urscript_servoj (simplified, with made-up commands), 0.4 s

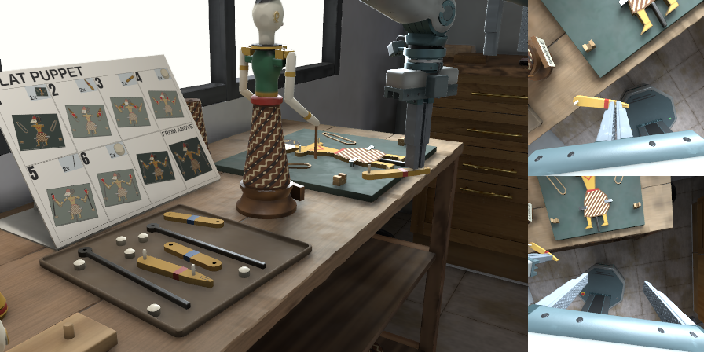R joints 107 33 -79 129 -67 96 -82, 416 -112 286, 0 0 -100, 0 -100 0, 128. L joints 108 40 -118 138 88 -69 85, 415 178 98, 0 0 -100, -17 -99 0, 4. Torso joints 618. Base. Camera -125 969 365, 74 -60 -31, -63 -78 0
right: servoj([1.8603, 0.5779, -1.3861, 2.2438, -1.1670, 1.6814, -1.4305])
right: rq_move(0)
left: servoj([1.8910, 0.7014, -2.0543, 2.4021, 1.5361, -1.2075, 1.4766])
left: rq_move(247)
set_torso([0.618])
set_base([0.000, 0.000, 0.0000])

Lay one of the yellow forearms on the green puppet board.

left: rq_move(254)
set_base([0.040, -0.121, 0.0548])
